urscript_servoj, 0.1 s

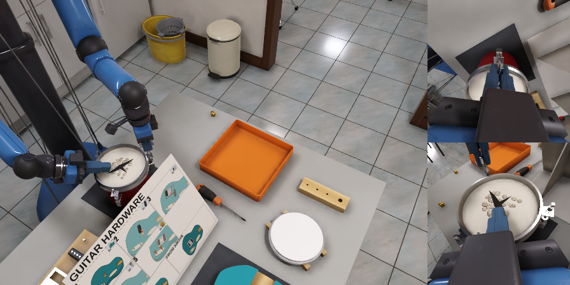R joints -13 13 69 64 -59 -83, 558 70 154, 27 86 -44, 95 -30 0, 0. L joints -1 25 80 0 -105 74, 583 210 185, 0 0 -100, 96 -28 0, 8. Torso joints 830. Base. Camera 1319 -9 1100, -53 34 -78, 57 82 -3
servoj([-0.2236, 0.2314, 1.2083, 1.1192, -1.0368, -1.4506]) # right
rq_move(255) # right
servoj([-0.0124, 0.4391, 1.3919, -0.0022, -1.8314, 1.2940]) # left
rq_move(234) # left
set_torso([0.830])
set_base([0.000, 0.000, 0.0000])

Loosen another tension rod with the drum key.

servoj([-0.2261, 0.2344, 1.1953, 1.1076, -1.0350, -1.4471]) # right
servoj([-0.0124, 0.4398, 1.3913, -0.0023, -1.8323, 1.6430]) # left
rq_move(255) # left
set_base([0.000, 0.000, 0.0003])
